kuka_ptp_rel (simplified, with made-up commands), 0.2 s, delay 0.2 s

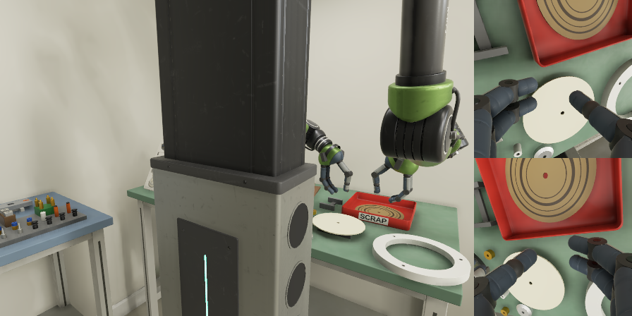R joints 8 4 85 59 -88 86, 509 -141 112, 8 31 -95, -11 -94 -32, 33, tips 0 -26 145, 12 24 146, -12 24 146. L joints -10 13 71 61 -93 79, 497 2 105, -8 -35 -93, -29 -89 36, 33, tips 0 26 146, 12 -24 146, -12 -24 147. Torso joints 826. Base. Camera -463 -274 409, 79 59 -20, 60 -80 -1

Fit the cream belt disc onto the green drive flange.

R: PTP_REL {A1 -1.86, A2 -9.42, A3 5.84, A4 2.70, A5 10.16, A6 1.22}
R: GRIP(33.2)
L: PTP_REL {A1 0.25, A2 0.33, A3 -2.73, A4 -0.94, A5 -0.96, A6 -3.20}
L: GRIP(32.8)
